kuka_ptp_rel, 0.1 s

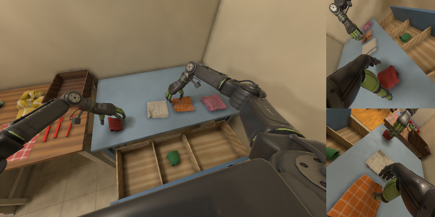R joints 67 36 -72 57 103 -75 -77, 556 -228 885, -1 -9 -100, 0 100 -9, 52, tips 15 13 124, 21 80 125, 4 80 125, -12 81 121, -27 83 109. L joints 64 44 -76 80 105 -63 -63, 494 166 884, -1 0 -100, -2 100 0, 96, tips 15 12 123, 21 -101 126, 4 -106 125, -12 -107 121, -27 -101 104. Torso joints 472. Base. Head -15 52. Camera 97 -20 1433, 59 -16 -79, -26 -97 0

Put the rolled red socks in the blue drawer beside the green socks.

R: PTP_REL {A1 -0.43, A2 -0.26, A3 0.08, A4 -0.52, A5 -0.01, A6 0.32, A7 -0.25}
R: GRIP(51.7)
L: PTP_REL {A1 -0.80, A2 -0.23, A3 -0.02, A4 -0.50, A5 -0.23, A6 0.61, A7 -0.43}
